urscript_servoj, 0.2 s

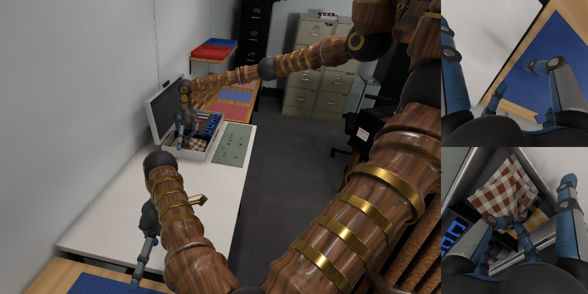R joints 51 64 -92 54 70 -73 7, 765 -521 899, 0 0 -100, 100 0 0, 0, tips 0 -13 179, 122 0 175, 3 7 179, -115 0 177. L joints 57 63 -104 111 60 -88 47, 583 224 975, -1 1 -100, -98 19 1, 59, tips 0 40 179, 144 0 160, 0 -39 179, -146 0 158. Torso joints 534. Base. Camera 363 699 1640, 14 -84 -53, -98 -20 6
servoj([0.8849, 1.1240, -1.6129, 0.9402, 1.2195, -1.2797, 0.1194]) # right
rq_move(255) # right
set_thumb([0.000, -0.013, 0.179]) # right
set_index([0.122, 0.000, 0.175]) # right
set_middle([0.003, 0.007, 0.179]) # right
set_ring([-0.115, 0.000, 0.177]) # right
servoj([0.9993, 1.1016, -1.8195, 1.9302, 1.0434, -1.5287, 0.8131]) # left
rq_move(178) # left
set_thumb([0.000, 0.040, 0.179]) # left
set_index([0.144, 0.000, 0.160]) # left
set_middle([0.000, -0.039, 0.179]) # left
set_ring([-0.146, 0.000, 0.158]) # left
set_torso([0.534])
set_base([0.000, 0.000, 0.0000])

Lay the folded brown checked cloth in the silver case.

servoj([0.8722, 1.1217, -1.6058, 0.9202, 1.2197, -1.2721, 0.1138]) # right
rq_move(254) # right
set_thumb([0.000, 0.008, 0.166]) # right
set_index([0.128, 0.000, 0.171]) # right
set_middle([0.000, -0.023, 0.156]) # right
set_ring([-0.116, 0.000, 0.178]) # right
servoj([1.0000, 1.1016, -1.8196, 1.9311, 1.0434, -1.5288, 0.8134]) # left
set_thumb([0.000, 0.039, 0.179]) # left
set_index([0.147, 0.000, 0.157]) # left
set_base([0.000, 0.000, -0.0001])
